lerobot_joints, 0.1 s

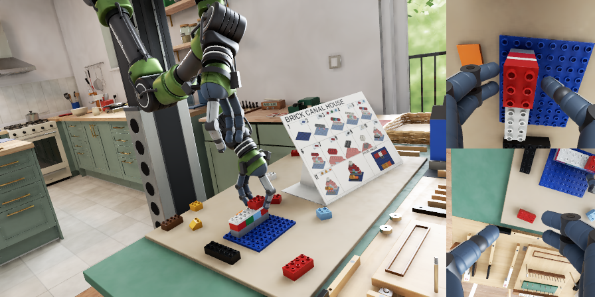R joints 4 21 96 -37 -97 -124, 600 -320 316, 0 0 -100, -33 94 0, 45, tips 0 -32 145, 12 30 146, -12 31 146. L joints -46 22 54 -34 -52 -121, 492 -140 76, -3 2 -100, 100 -4 -3, 44, tips 0 31 145, 12 -30 146, -12 -31 147. Torso joints 813. Base. Camera 1059 -767 467, -71 66 -25, 71 69 -17
{"right_j1.pos": 3.6, "right_j2.pos": 21.3, "right_j3.pos": 95.7, "right_j4.pos": -36.7, "right_j5.pos": -96.8, "right_j6.pos": -124.2, "right_grip.pos": 36, "right_thumb_x.pos": 0.0, "right_thumb_y.pos": -32.0, "right_thumb_z.pos": 145.4, "right_index_x.pos": 11.5, "right_index_y.pos": 30.3, "right_index_z.pos": 146.1, "right_middle_x.pos": -11.5, "right_middle_y.pos": 30.8, "right_middle_z.pos": 146.3, "left_j1.pos": -46.3, "left_j2.pos": 22.2, "left_j3.pos": 53.8, "left_j4.pos": -34.0, "left_j5.pos": -52.0, "left_j6.pos": -120.8, "left_grip.pos": 35, "left_thumb_x.pos": 0.0, "left_thumb_y.pos": 30.7, "left_thumb_z.pos": 144.9, "left_index_x.pos": 11.5, "left_index_y.pos": -30.3, "left_index_z.pos": 146.3, "left_middle_x.pos": -11.5, "left_middle_y.pos": -30.8, "left_middle_z.pos": 146.8, "t1.pos": 812.9, "forward.pos": 0.0, "left.pos": 0.0, "turn_left.pos": 0.0}

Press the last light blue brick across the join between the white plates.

{"right_j1.pos": 3.6, "right_j2.pos": 21.3, "right_j3.pos": 95.6, "right_j4.pos": -36.7, "right_j5.pos": -96.8, "right_j6.pos": -124.2, "right_grip.pos": 36, "right_thumb_x.pos": 0.0, "right_thumb_y.pos": -31.7, "right_thumb_z.pos": 144.7, "right_index_x.pos": 11.5, "right_index_y.pos": 30.3, "right_index_z.pos": 146.1, "right_middle_x.pos": -11.5, "right_middle_y.pos": 31.0, "right_middle_z.pos": 146.3, "left_j1.pos": -46.2, "left_j2.pos": 21.5, "left_j3.pos": 56.2, "left_j4.pos": -33.2, "left_j5.pos": -53.2, "left_j6.pos": -122.0, "left_grip.pos": 36, "left_thumb_x.pos": 0.0, "left_thumb_y.pos": 31.0, "left_thumb_z.pos": 144.9, "left_index_x.pos": 11.5, "left_index_y.pos": -29.8, "left_index_z.pos": 146.2, "left_middle_x.pos": -11.5, "left_middle_y.pos": -31.2, "left_middle_z.pos": 146.7, "t1.pos": 812.9, "forward.pos": 0.0, "left.pos": 0.0, "turn_left.pos": 0.0}
